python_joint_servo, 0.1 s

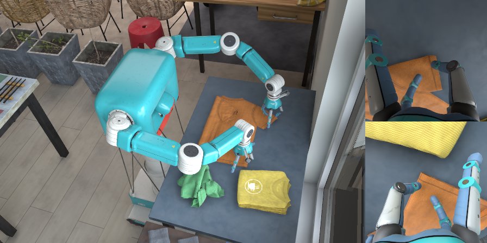R joints 81 25 -80 72 85 -79 -98, 513 -63 28, 0 1 -100, -94 33 0, 30, tips 0 -22 123, 92 0 112, 0 22 123, -95 0 110. L joints 91 37 -109 57 -64 63 30, 594 244 28, 0 -1 -100, 100 0 0, 30, tips 0 22 123, 96 0 108, 0 -22 123, -95 0 110. Torso joints 413. Base. Camera 701 -1000 1369, -30 60 -74, 94 32 -12
right.servo_j([1.419, 0.433, -1.399, 1.250, 1.489, -1.374, -1.712])
right.gripper.move(0.030)
right.move_thumb(0.000, -0.022, 0.123)
right.move_index(0.092, 0.000, 0.112)
right.move_middle(0.000, 0.022, 0.123)
right.move_ring(-0.095, 0.000, 0.110)
left.servo_j([1.585, 0.652, -1.901, 0.993, -1.125, 1.107, 0.525])
left.gripper.move(0.030)
left.move_thumb(0.000, 0.022, 0.123)
left.move_index(0.096, 0.000, 0.108)
left.move_middle(0.000, -0.022, 0.123)
left.move_ring(-0.095, 0.000, 0.110)
torso.move(0.413)
base.move(0.000, 0.000, 0.000)

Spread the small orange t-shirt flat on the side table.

right.servo_j([1.403, 0.425, -1.404, 1.240, 1.474, -1.359, -1.708])
right.move_index(0.095, 0.000, 0.109)
right.move_ring(-0.097, 0.000, 0.108)
left.servo_j([1.568, 0.639, -1.902, 0.977, -1.130, 1.095, 0.522])
left.move_index(0.096, 0.000, 0.109)
left.move_ring(-0.097, 0.000, 0.108)
